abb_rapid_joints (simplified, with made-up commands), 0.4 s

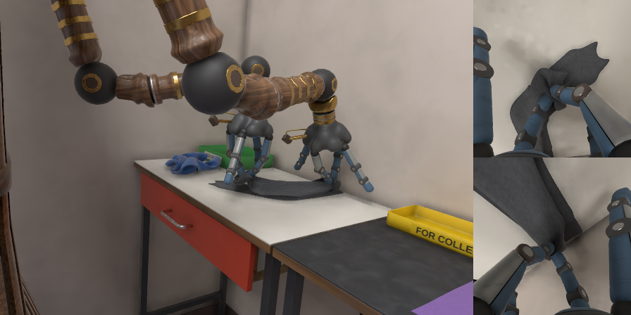R joints 17 22 -35 80 9 -76 11, 788 -149 854, 38 6 -92, 92 9 38, 0, tips 0 -8 180, 124 0 174, 0 11 180, -124 0 174. L joints -34 13 5 92 -1 -105 -28, 562 -31 855, -1 0 -100, -55 84 0, 0, tips 0 8 178, 129 0 171, 0 -11 179, -116 0 177. Torso joints 521. Base. Camera -59 -829 1096, 58 79 -19, 81 -58 8
T_ROB_R: MoveAbsJ [17.2,22.1,-34.6,80.2,8.9,-76.0,11.4], v10, fine, tool0;
T_ROB_R: g_MoveTo 0.0;
T_ROB_R: Set_thumb [0.0,-8.4,180.3];
T_ROB_R: Set_index [123.8,0.0,174.2];
T_ROB_R: Set_middle [-0.1,10.6,180.2];
T_ROB_R: Set_ring [-123.9,0.0,174.2];
T_ROB_L: MoveAbsJ [-33.6,13.2,5.0,91.9,-1.0,-105.2,-28.4], v10, fine, tool0;
T_ROB_L: g_MoveTo 0.0;
T_ROB_L: Set_thumb [0.0,8.5,178.3];
T_ROB_L: Set_index [129.1,0.0,171.1];
T_ROB_L: Set_middle [-0.3,-10.6,178.6];
T_ROB_L: Set_ring [-115.9,0.0,176.7];
Set_torso [521.1];
Set_base [0.0,0.0,0.0];

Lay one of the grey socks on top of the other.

T_ROB_R: MoveAbsJ [14.6,23.8,-34.7,74.5,9.1,-71.6,13.4], v100, fine, tool0;
T_ROB_R: Set_thumb [0.0,18.1,162.2];
T_ROB_R: Set_index [128.9,0.0,170.2];
T_ROB_R: Set_middle [0.0,-25.5,153.1];
T_ROB_R: Set_ring [-128.9,0.0,170.2];
T_ROB_L: MoveAbsJ [-31.9,12.5,5.6,89.1,-1.2,-101.5,-30.6], v100, fine, tool0;
T_ROB_L: Set_thumb [0.0,-13.7,163.2];
T_ROB_L: Set_index [129.6,0.0,170.9];
T_ROB_L: Set_middle [-0.3,22.5,154.5];
T_ROB_L: Set_ring [-115.5,0.0,176.9];
Set_base [-0.1,0.3,0.0];
